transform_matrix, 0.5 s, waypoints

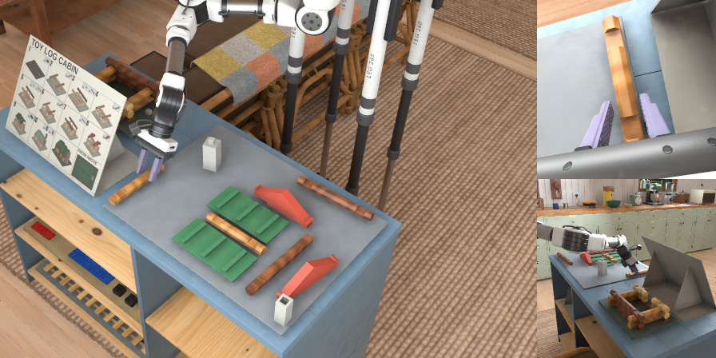R 835 -85 35, 49 4 -87, 6 -100 -2, 38. Base. Camera 1653 1036 1360, -55 -46 -70, -67 74 5
matrix: 0.871 0.059 0.488 0.835 0.044 -0.998 0.042 -0.085 0.490 -0.015 -0.872 0.035; gripper: 0.038
base: 0.000 0.000 0.000

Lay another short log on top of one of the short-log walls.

matrix: 0.870 0.060 0.490 0.835 0.045 -0.998 0.042 -0.085 0.491 -0.015 -0.871 0.029; gripper: 0.000
